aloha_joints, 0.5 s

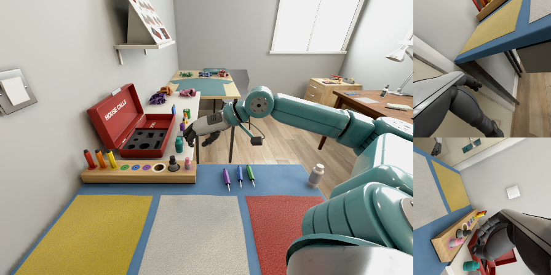R joints 126 103 -105 125 95 -45 -38, 464 -395 1011, 48 -12 -87, 59 77 22, 23, tips 15 27 125, 21 65 126, 4 66 125. L joints -3 4 -36 144 -24 -99 25, 332 106 794, -3 0 -100, -100 0 3, 96, tips 15 12 123, 21 -106 124, 4 -106 125. Torso joints 237. Base. Head -50 32. Camera 155 -69 1312, 55 -65 -53, -77 -64 0
[-0.047, 0.078, -0.631, 2.509, -0.421, -1.722, 0.428, 1.00, 0.015, 0.012, 0.123, 0.021, -0.106, 0.124, 0.004, -0.106, 0.125, 2.198, 1.796, -1.832, 2.178, 1.667, -0.784, -0.660, 0.24, 0.015, 0.027, 0.125, 0.021, 0.065, 0.126, 0.004, 0.066, 0.125, 0.237, 0.000, 0.000, 0.000, -0.872, 0.558]

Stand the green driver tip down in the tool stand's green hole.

[-0.048, 0.079, -0.631, 2.506, -0.422, -1.719, 0.429, 1.00, 0.015, 0.012, 0.123, 0.021, -0.106, 0.124, 0.004, -0.106, 0.125, 2.264, 1.974, -1.845, 1.918, 2.012, -1.135, -0.931, 0.24, 0.015, 0.027, 0.125, 0.021, 0.065, 0.126, 0.004, 0.066, 0.126, 0.237, 0.000, 0.000, 0.000, -0.869, 0.560]
